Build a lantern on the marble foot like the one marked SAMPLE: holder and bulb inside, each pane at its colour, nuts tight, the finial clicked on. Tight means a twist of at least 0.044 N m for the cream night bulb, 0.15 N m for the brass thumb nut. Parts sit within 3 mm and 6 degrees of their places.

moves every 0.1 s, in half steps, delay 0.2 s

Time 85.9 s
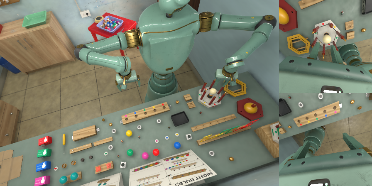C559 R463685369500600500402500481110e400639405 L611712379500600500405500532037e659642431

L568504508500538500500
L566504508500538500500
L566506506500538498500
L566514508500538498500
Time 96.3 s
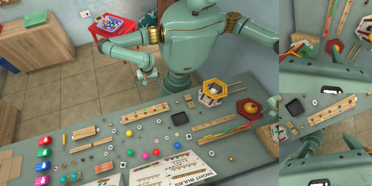C559 R491685373500600500400500490110e432639414 L648702319501600500473500596038e667644389

hold
hold
L498530502
L500562502
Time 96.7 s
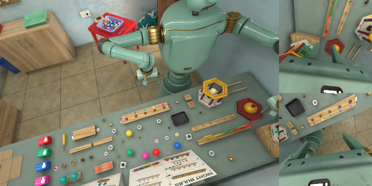C559 R492685373500600500400500490110e432639414 L648703319501600500473500596038e667644389

L500568502
L500558502500500500500
L498548502
L498538500
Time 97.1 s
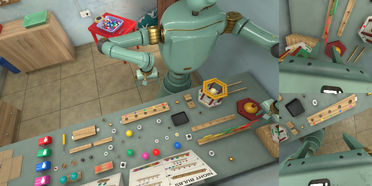C559 R492685373500600500400500490110e432639414 L648716319501600501473500596038e667651388

L500522500
L502508500
L502500502
hold
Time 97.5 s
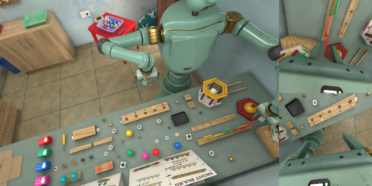C559 R492685373500600500400500490110e432639414 L648722319501600500473500596038e666655388

L500500500500500500488
L500510498
L500520500500502500500
L500526500
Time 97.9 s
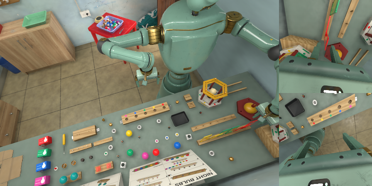C559 R492685373500600500400500490110e432639414 L648722319501600500473500596026e666655388

L500524500
L500514500
hold
L500500502
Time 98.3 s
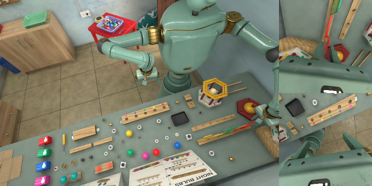C559 R492685373500600500400500490110e432639414 L648728319501600500474500597026e665658388

hold
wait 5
L500498500500500500474
hold
L500498502
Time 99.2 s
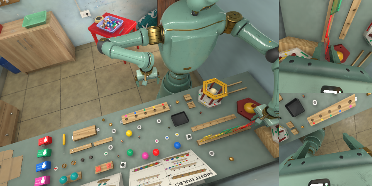C559 R492685373500600500400500490110e432639414 L648728319501600500474500597026e665658388

hold
L500474502
L500434502e508460502
L502406500
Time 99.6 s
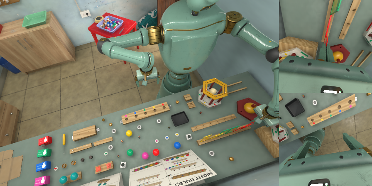C559 R492685373500600500400500490110e432639414 L648728319501600500474500597002e665658388

L502396502
L500398502
L500400502
L492402511
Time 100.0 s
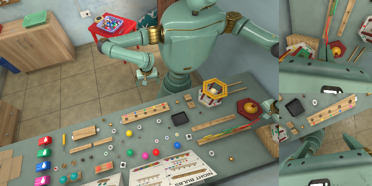C559 R492685373500600500400500490110e432639414 L648710319501600500474500597002e667648389

L478414528
L463436549e520452523
L448466571
L438484583
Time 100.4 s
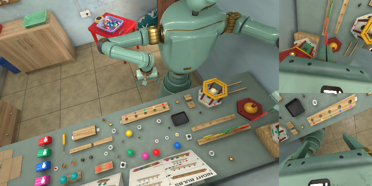C559 R492685373500600500400500490110e432639414 L645687323501600500474501597002e669635392

L435488588
L435490587
L433490586
L433490588
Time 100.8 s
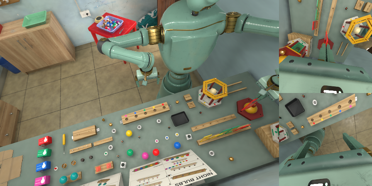C559 R492685373500600500400500490110e432639414 L631683340502600499474501596002e675629399

L435490588
L438500581
L449520567
L466538546
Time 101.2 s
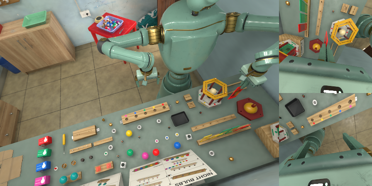C559 R492685373500600500400500490110e432639414 L617681359502600499474501596002e675624401

L483550521
L494542507
L500520502
hold
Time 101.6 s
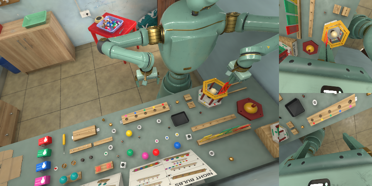C559 R492685373500600500400500490110e432639414 L610689367501600500474500596002e674627399

hold
hold
L498504498
L498508498
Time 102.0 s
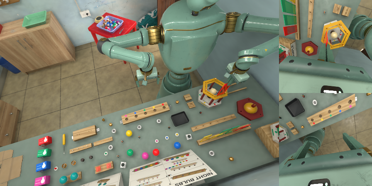C559 R492685373500600500400500490110e432639414 L610691367501600500474500596002e674628399

L500512500
L500514502
L500510502
hold
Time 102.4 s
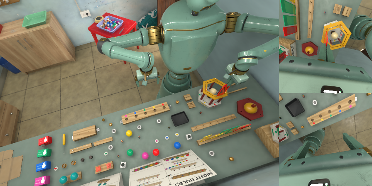C559 R492685373500600500400500490110e432639414 L610693366501600500474500597002e674630398

hold
hold
L502534500
L502570500
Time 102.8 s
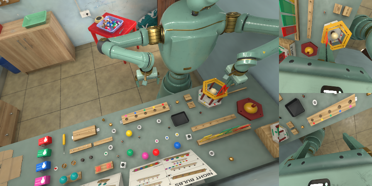C559 R492685373500600500400500490110e432639414 L610694366501600500474500597002e674630398

L500584500
L500582500
L500582502
L500578502
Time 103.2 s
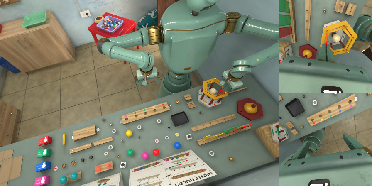C559 R492685373500600500400500490110e432639414 L610709366501600501474499597002e674638396

L500556500
L500532500
L502512502
hold
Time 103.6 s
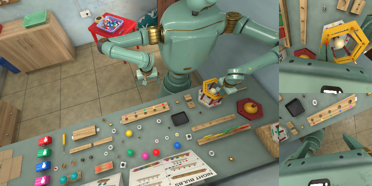C559 R492685373500600500400500490110e432639414 L610724367501600500474500597002e674649393

hold
L500500500
L500500500500500500524
hold
hold
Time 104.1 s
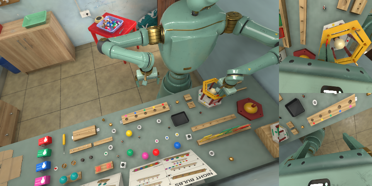C559 R492685373500600500400500490110e432639414 L610725367501600500474500597007e674649394

hold
L500494502
L500470502
L500446498
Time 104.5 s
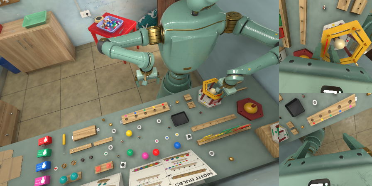C559 R492685373500600500400500490110e432639414 L610725367501600500474500597026e674649394

L508442483
L516452464
L525478440
L535504421
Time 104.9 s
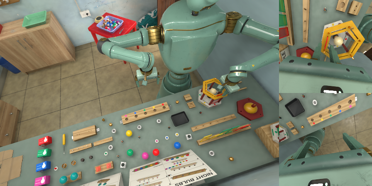C559 R492685373500600500400500490110e432639414 L611716365501600500474500597026e675643395

L538516416
L536518414
L536518414
L538518414
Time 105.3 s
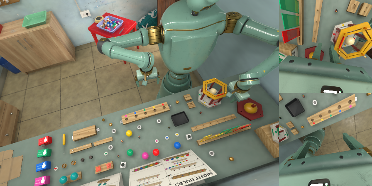C559 R492685373500600500400500490110e432639414 L619715347501600501474499597026e672646392

L536518414e464518476
L536518416
L538518414
L535518419
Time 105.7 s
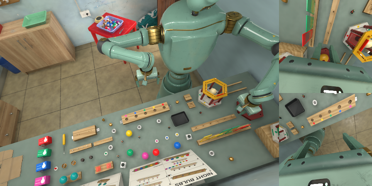C559 R492685373500600500400500490110e432639414 L628719328501600501474499597026e664651387

L520512451
L505504485
hold
hold
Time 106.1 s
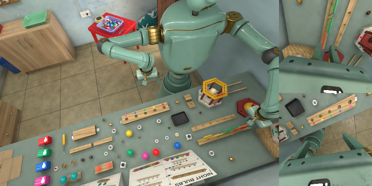C559 R492685372500600500400500490110e432639414 L633722315501600501474499597026e655655382

L502512500
L500524498
L500526500
L500524502
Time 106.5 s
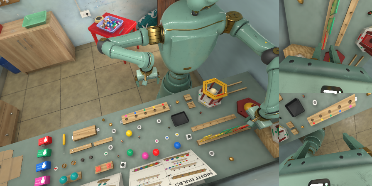C559 R492685373500600500400500490110e432639414 L634723315501600500474500597026e655656382

L502514500
hold
L500500502
hold
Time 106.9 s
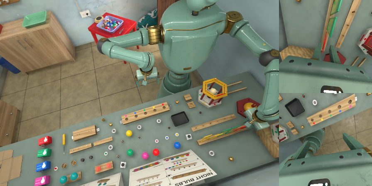C559 R492685373500600500400500490110e432639414 L634728315501600500474500597026e654658382

L500500500500500500474
hold
L500498500
hold
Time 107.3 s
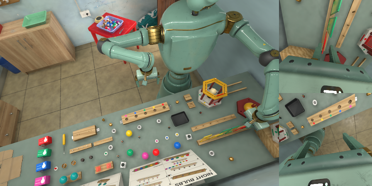C559 R492685373500600500400500490110e432639414 L634728315501600500474500597002e654658382

L500490502
L500454502
L500416502
L500396502e508442502
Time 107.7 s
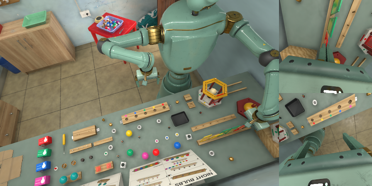C559 R492685373500600500400500490110e432639414 L634727315501600500474500597002e654658382

L500394502e504442503
L500396502e497442504
L499398506
L491408525
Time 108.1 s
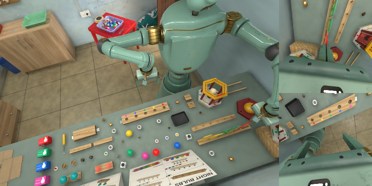C559 R492685373500600500400500490110e432639414 L634707315501600500474501597002e657647383

L482424547
L474450574
L468476595502502500500
L464488605
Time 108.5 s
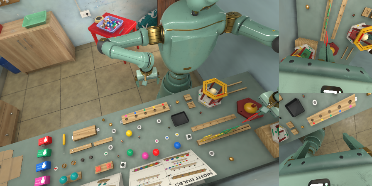C559 R492685373500600500400500490110e432639414 L631687320501600500474501597002e660636386

L462488604
L462488604
L462490604
L461492606
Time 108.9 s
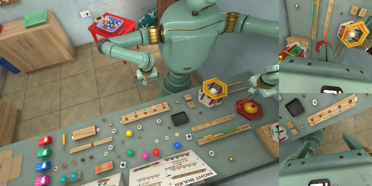C559 R492685373500600500400500490110e432639414 L622683344502600499475501597002e673628397

L461494606
L462496604
L462498604
L461498606
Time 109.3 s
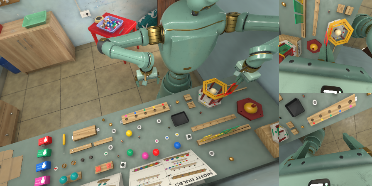C559 R492685373500600500400500490110e432639414 L614681366501600499475501597002e676623403

L462500602e490466510
L467514589
L473530572
L483544541
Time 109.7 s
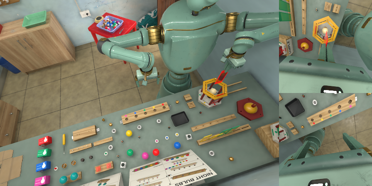C559 R492685373500600500400500490110e432639414 L606681386501600499475501597002e675618405

L495550515
L499534504
hold
hold
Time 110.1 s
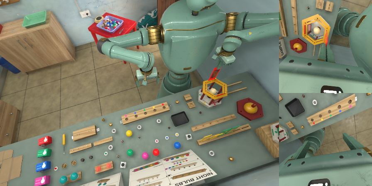C559 R492685373500600500400500490110e432639414 L603691396501600501475500597002e673621401

hold
L500504500
L498508500
L498512502
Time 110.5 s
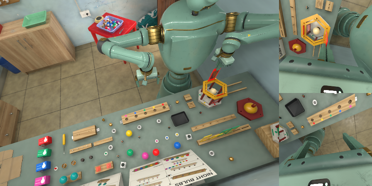C559 R492685373500600500400500490110e432639414 L602691396501600500475500597002e673621401

L500514502
L500510500
hold
hold
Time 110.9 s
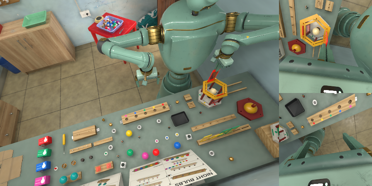C559 R492685373500600500400500490110e432639414 L602694396501600500475500597002e672623399

hold
L502534502
L502570500
L500584500
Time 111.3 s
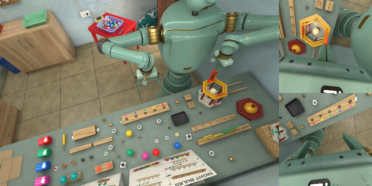C559 R492685373500600500400500490110e432639414 L602695395501600500475500597002e672623399

L500582500
L502582502
L502576500
L502556500
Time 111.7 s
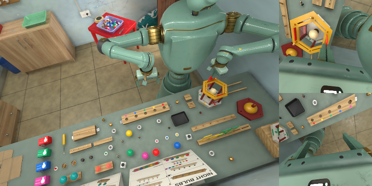C559 R492685373500600500400500490110e432639414 L602716396501600501475499597002e671638392

L500532500
L500514500
hold
hold
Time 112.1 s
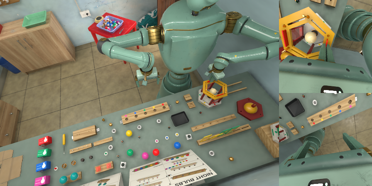C559 R492685373500600500400500490110e432639414 L603725396501600500475500597002e670645391

hold
L500498502500500500524
hold
hold
L500500500
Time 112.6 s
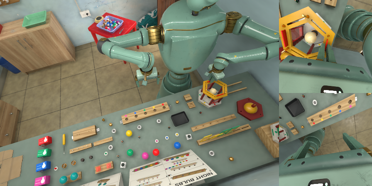C559 R492685373500600500400500490110e432639414 L603725396501600500475500597023e670645391

L500484500
L500454500
L503438486
L508442463
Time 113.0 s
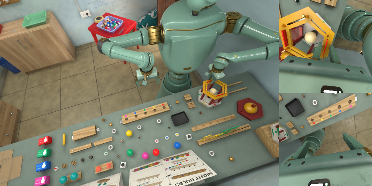C559 R492685373500600500400500490110e432639414 L603722396501600501475500597026e670641392

L512462435
L516486413
L519500400
L517504397
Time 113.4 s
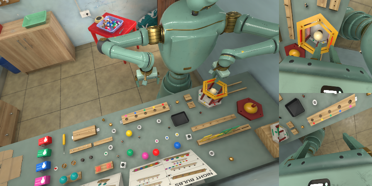C559 R492685373500600500400500490110e432639414 L605712385501600501475500597026e673636395

L517504397
L519506398
L519508400
L517510399
